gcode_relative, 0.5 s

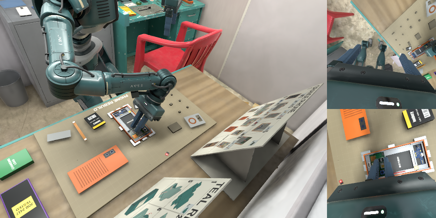R 400 -404 32, -33 -43 -84, -80 59 1, 15. L 414 -48 273, 0 0 -100, 0 -100 0, 110. Base. Camera 543 -834 614, -9 69 -72, 96 25 12

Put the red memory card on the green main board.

T1 G91 G1 X65.6 Y-35.2 Z10.4 A9.8 B-5.1 C9.0 S0.2
